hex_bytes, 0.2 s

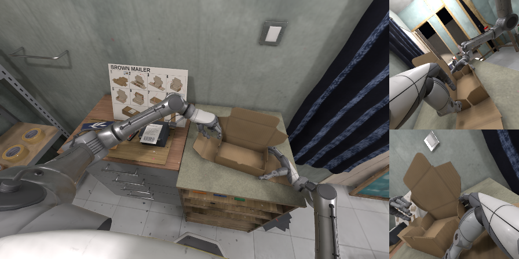R 301 640 342, -90 30 31, 29 -12 95, 104, tips 8 -19 129, 26 131 122, 7 129 125, -11 128 120. L 83 565 431, 36 93 -9, -90 37 23, 18, tips 15 -26 134, 16 -74 135, 7 -47 81, -11 -43 71. Base. Head 15 50. Camera 1540, 0 77 64, 100 0 0

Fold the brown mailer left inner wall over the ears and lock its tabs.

8008008008008008000008008008008008008008008008008007F480D800800800800800800D29800800800800800800800800800800800800800800800800800
